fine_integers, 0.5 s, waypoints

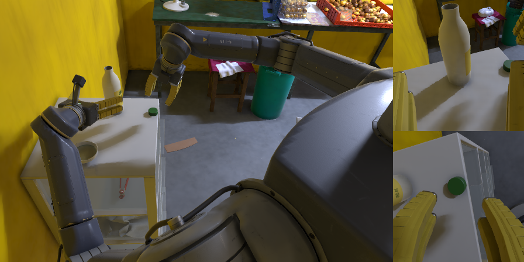R 697 -73 93, 30 12 -95, -72 -62 -31, 55. L 730 126 130, 67 -66 -33, -70 -72 1, 110. Camera -22 318 684, 58 -46 -68, -57 -82 6
69653,-7254,9343,-26065,12247,-3301,5517,72989,12616,13001,20916,-8405,14747,11011

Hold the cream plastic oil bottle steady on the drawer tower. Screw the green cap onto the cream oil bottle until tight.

71769,-6017,6776,-26675,11982,-3593,5445,75759,10486,9939,21155,-8408,14836,11015
